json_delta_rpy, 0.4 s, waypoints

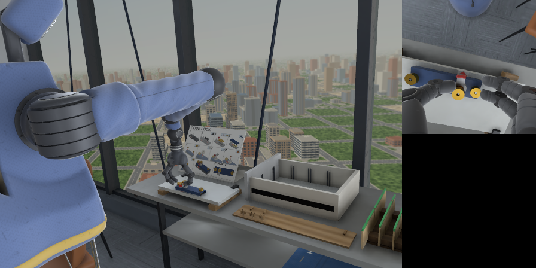R 741 261 75, -1 0 -100, -31 95 1, 48, tips 0 -37 159, 15 34 160, -15 34 160. Base. Camera -163 -959 684, 64 73 -23, 74 -67 -8

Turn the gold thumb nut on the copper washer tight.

{"arm": {"position": {"x": 31.4, "y": -6.0, "z": -0.2}, "rotation": {"roll": -0.1, "pitch": 0.2, "yaw": -0.1}, "grip": 0.29, "thumb": {"thumb_x": 0.0, "thumb_y": 2.4, "thumb_z": -0.1}, "index": {"index_x": 0.0, "index_y": 0.4, "index_z": -0.1}, "middle": {"middle_x": 0.0, "middle_y": 0.1, "middle_z": -0.1}}, "base": {"forward": 0.1, "left": 0.0, "turn_left": 0.0}}
